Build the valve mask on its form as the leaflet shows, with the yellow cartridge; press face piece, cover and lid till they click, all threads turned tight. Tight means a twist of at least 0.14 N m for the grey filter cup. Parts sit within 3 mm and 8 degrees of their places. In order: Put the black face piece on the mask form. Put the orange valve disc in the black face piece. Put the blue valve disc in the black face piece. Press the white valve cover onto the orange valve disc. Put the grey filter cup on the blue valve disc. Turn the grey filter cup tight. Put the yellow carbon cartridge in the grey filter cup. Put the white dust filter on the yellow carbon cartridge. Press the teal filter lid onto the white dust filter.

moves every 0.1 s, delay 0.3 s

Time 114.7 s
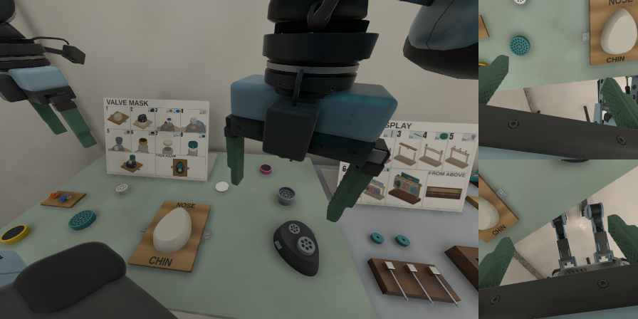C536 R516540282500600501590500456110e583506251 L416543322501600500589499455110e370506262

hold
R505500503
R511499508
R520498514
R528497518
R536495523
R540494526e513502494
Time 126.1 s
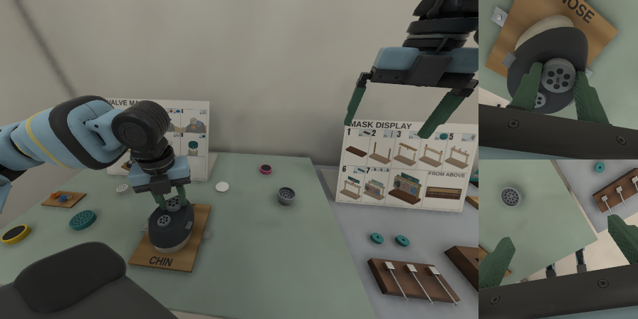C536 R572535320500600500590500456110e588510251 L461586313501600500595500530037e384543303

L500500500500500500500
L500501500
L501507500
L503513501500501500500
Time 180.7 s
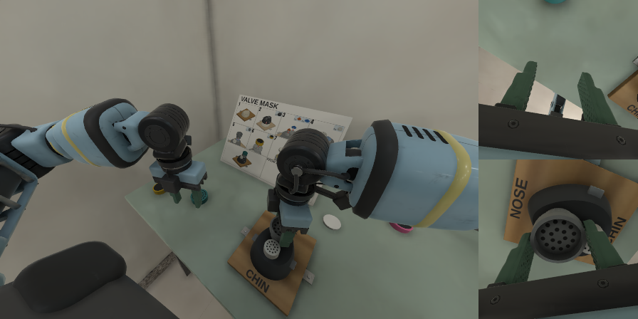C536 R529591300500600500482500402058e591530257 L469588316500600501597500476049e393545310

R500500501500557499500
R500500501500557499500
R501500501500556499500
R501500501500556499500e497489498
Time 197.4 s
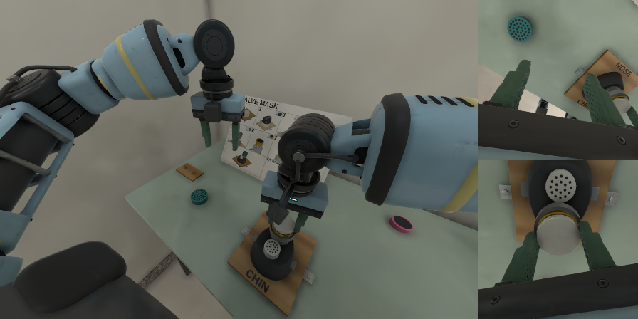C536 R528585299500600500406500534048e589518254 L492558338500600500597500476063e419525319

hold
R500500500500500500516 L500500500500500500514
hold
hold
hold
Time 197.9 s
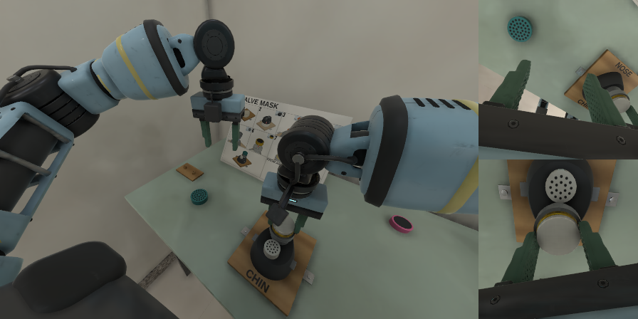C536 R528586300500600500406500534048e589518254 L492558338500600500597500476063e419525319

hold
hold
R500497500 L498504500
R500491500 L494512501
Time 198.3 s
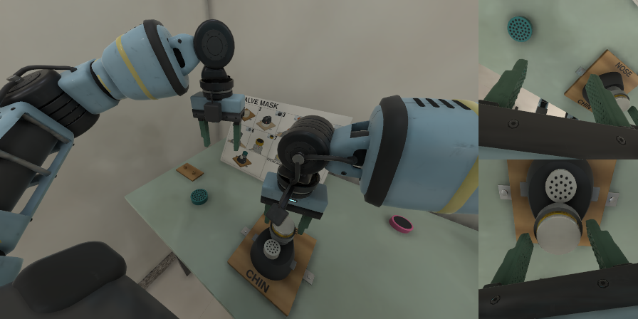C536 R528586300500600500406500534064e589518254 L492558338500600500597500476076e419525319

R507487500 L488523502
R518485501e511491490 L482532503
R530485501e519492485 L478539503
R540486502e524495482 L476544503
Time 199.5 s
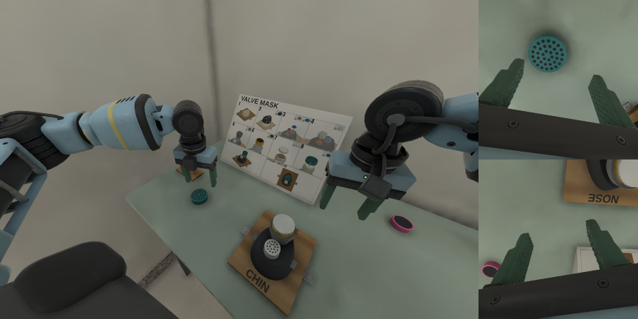C536 R560573301500600500406500534064e606515240 L471596340500600500597500476077e398542313

R531503501
R523501501 L500500500
R514501501
hold
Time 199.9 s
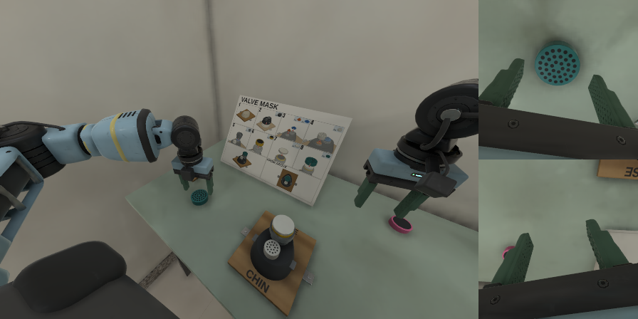C536 R579573302500600500406500534064e614518234 L468604341500600500597500476077e396545312

hold
hold
L500507500e501507501
L500514500
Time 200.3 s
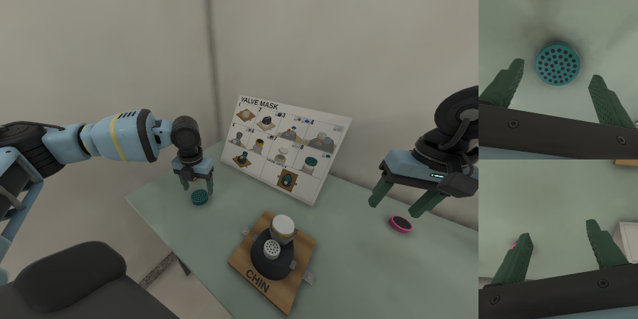C536 R586574302500600500406500534064e616519232 L468604341500600500597500476077e396545312

R500500500 L499517499
L500514500
L500512500
L500509500
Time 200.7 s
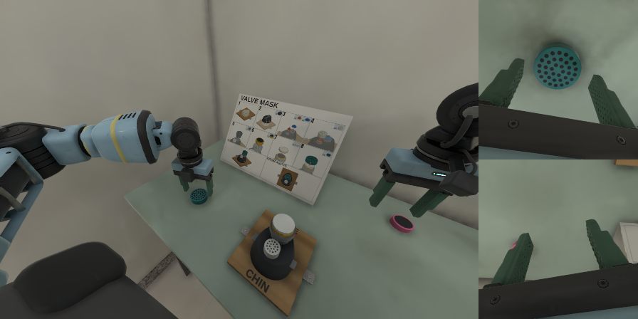C536 R585572302500600500406500534064e615519232 L468605340500600500597500476077e396546312

hold
hold
L500500500
hold
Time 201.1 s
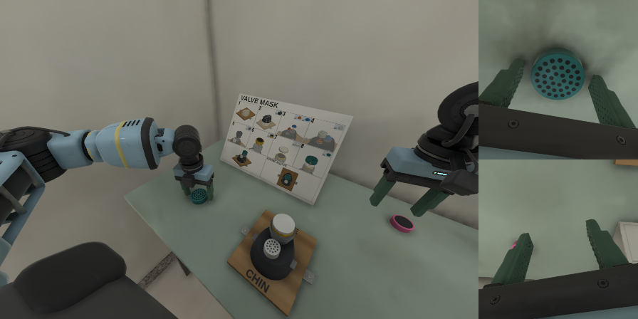C536 R585572302500600500406500534064e615518232 L468611340500600500597500476077e396548312

L500500500500500501460
L500500500500500501460
L500500500500500500460
L500500500500500500460
L500500500500500500490
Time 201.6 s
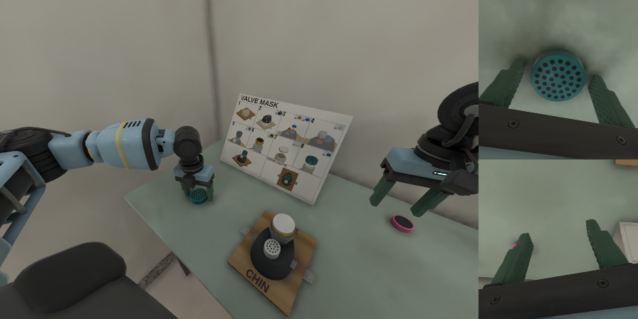C536 R586572302500600500406500534064e615518232 L468611340499600500597501476068e396548312

L500500500500500500490
L500499500500500500490
L500493500
L501486499
L507477495
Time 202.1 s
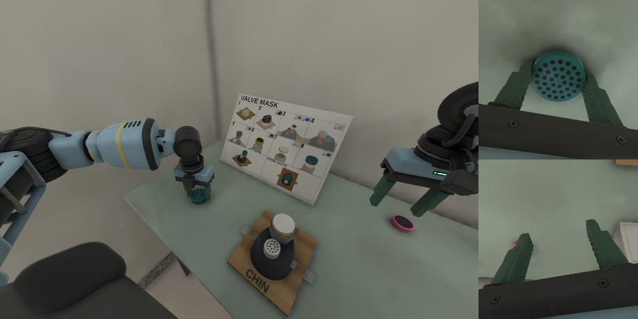C536 R585572302500600500406500534064e615518232 L468611340500600500597500476058e396548312

L516470489
L526466483e516486509
L533465477e525483512
L538468474e529483513
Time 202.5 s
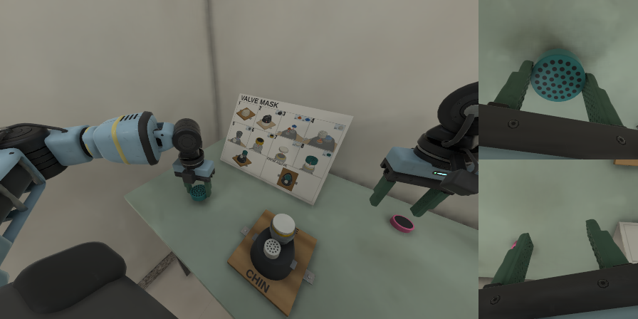C536 R586572302500600500406500534064e616518232 L470604339500600500597500476057e397546312

L541472472
L543476471
L544479471
L544483470e544485508
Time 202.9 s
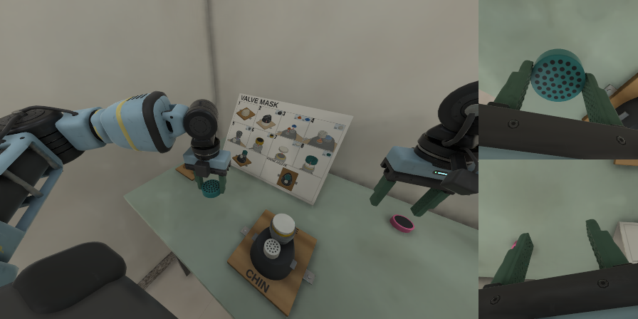C536 R585572302500600500406500534064e615518232 L485589329499600500597501476057e406539317

L545486469
L546490469
L547493469
L542499472
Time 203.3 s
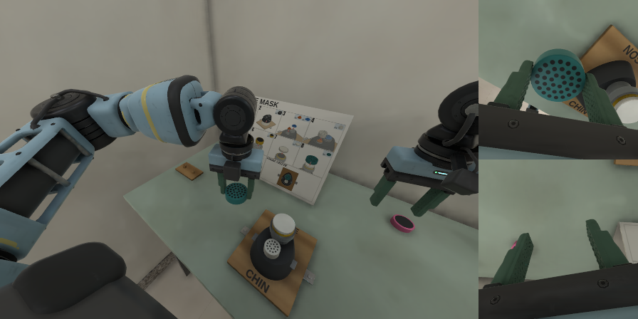C536 R585572302500600500406500534064e615518232 L504580316499600500597501476057e424533322

L535504476e539496496
L526506483
L517506489
L508505494
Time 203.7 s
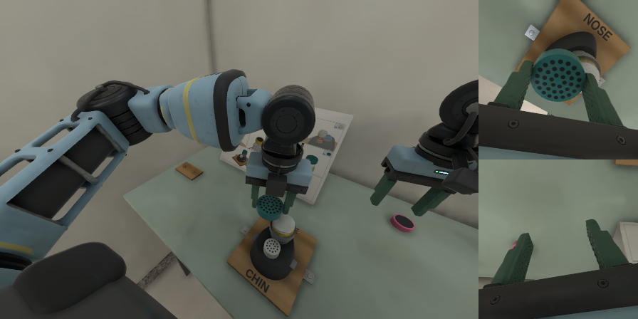C536 R585571302500600500406500534064e615518232 L522578303499600500597501476057e446529322

hold
hold
hold
L500504501
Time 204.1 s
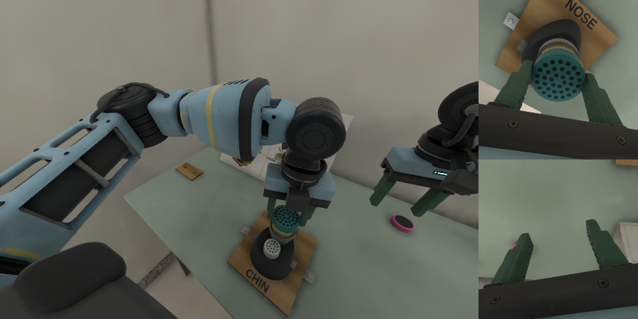C536 R585572302500600500406500534064e615518232 L529581299499600500597500476057e455530321

L500509501
L499511501
L499510501
L500509500
L500509500
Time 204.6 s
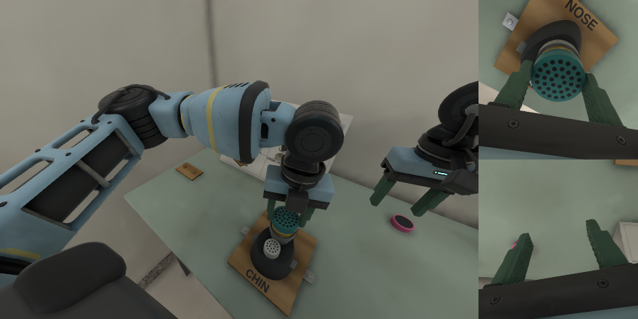C536 R585572302500600500406500534064e615518232 L529583299499600500597500476057e455531322

L500507500
L500506500
L500508500
L500509500500500500500
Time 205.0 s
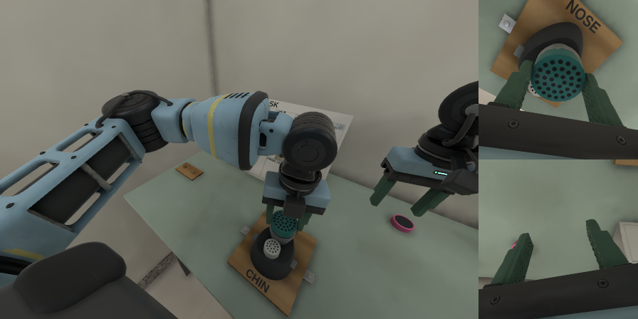C536 R585572302500600500406500534064e615518232 L529587299500600500597500476057e454533322

L500509501
hold
L500506500
L500503500
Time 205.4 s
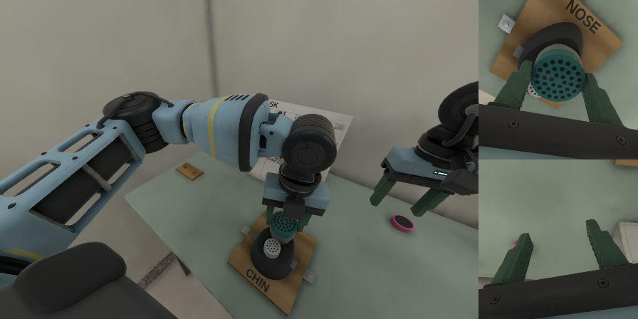C536 R586572302500600500406500534064e616518232 L529587300500600500597500476058e455533322

L500500500
L500499500
L500498500
hold
hold
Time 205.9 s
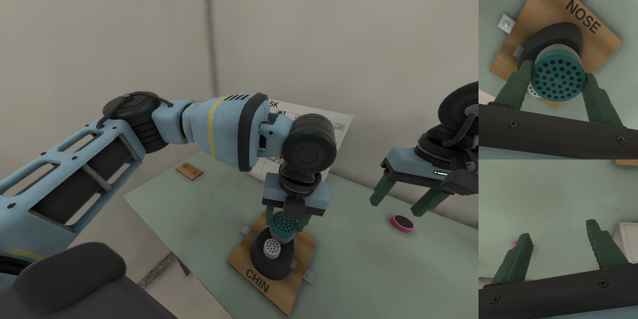C536 R585572302500600500406500534064e615518232 L529587299500600500597500476057e454533322

L500500500
hold
hold
hold
L500500500500500500515
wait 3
L500497500
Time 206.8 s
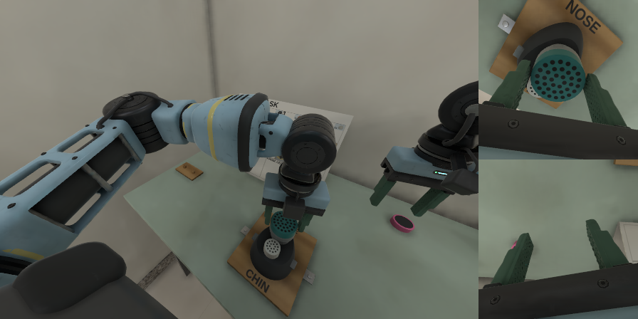C536 R585572302500600500406500534064e615518232 L529587299500600500597500476070e454533322

L500490500
L497482501
L489477502
L480476503
L470476504
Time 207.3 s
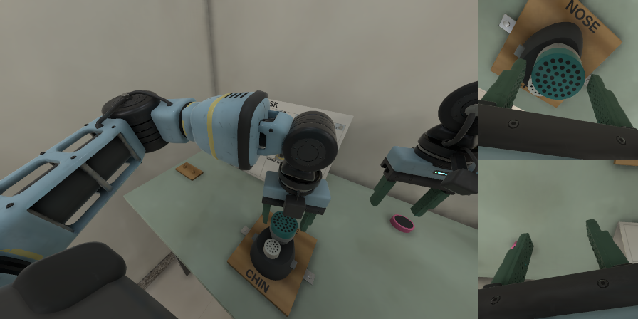C536 R585572302500600500406500534064e615518232 L529585299500600500597500476072e454533322

L463477505
L460480506e460491499
L460483506
L464486505
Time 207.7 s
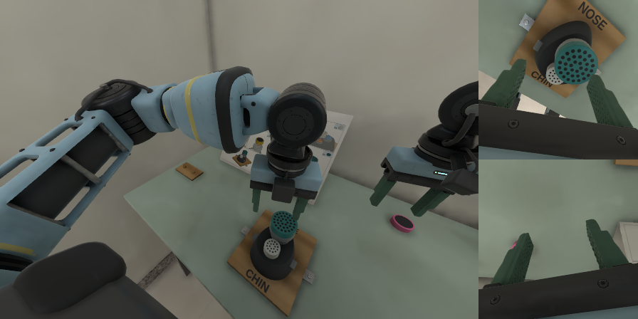C536 R585572302500600500406500534064e615518232 L521575301500600500597500476072e446528322

L470490504
L478494503
L486496502
L493498501
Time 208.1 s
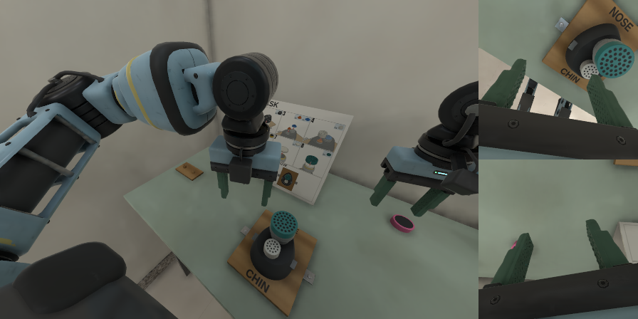C536 R585572302500600500406500534064e615518232 L504567303500600500597500476072e430526321

hold
hold
hold
hold
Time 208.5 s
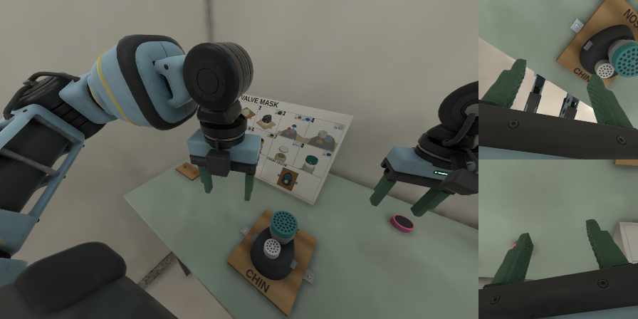C536 R585572302500600500406500534064e615518232 L497565304500600500597500476072e423526320

hold
hold
hold
hold
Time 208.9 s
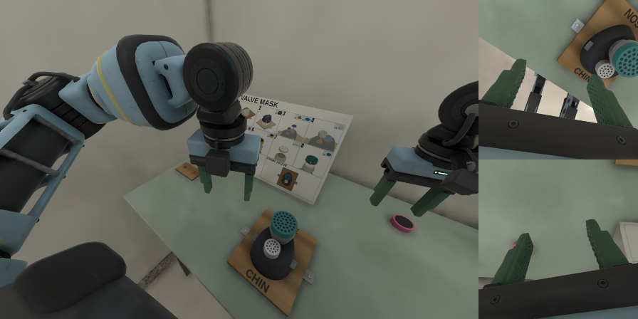C536 R585572302500600500406500534064e615518232 L497565304500600500597500476072e423526320

hold
hold
hold
hold
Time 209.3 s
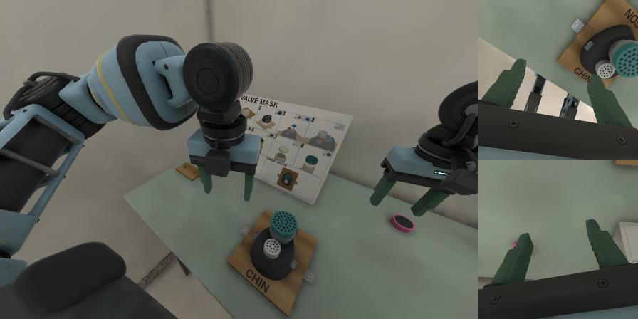C536 R585572302500600500406500534064e615518232 L497565304500600500597500476072e423526320

done
